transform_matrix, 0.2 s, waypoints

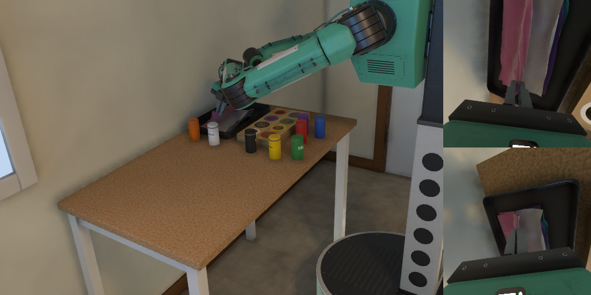R 730 -73 77, 38 -1 -93, -93 0 -38, 2. L 721 94 79, 39 1 -92, -92 0 -39, 8. Base. Camera -401 1534 779, 56 -71 -43, -81 -59 -8
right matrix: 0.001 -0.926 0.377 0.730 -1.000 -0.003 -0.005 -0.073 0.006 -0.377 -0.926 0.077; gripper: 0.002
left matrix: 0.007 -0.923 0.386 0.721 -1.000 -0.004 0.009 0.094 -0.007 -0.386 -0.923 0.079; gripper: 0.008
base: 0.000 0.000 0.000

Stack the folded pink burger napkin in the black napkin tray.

right matrix: 0.001 -0.919 0.395 0.719 -1.000 -0.003 -0.006 -0.073 0.007 -0.395 -0.919 0.066; gripper: 0.000
left matrix: 0.008 -0.915 0.404 0.708 -1.000 -0.004 0.009 0.094 -0.006 -0.404 -0.915 0.068; gripper: 0.004
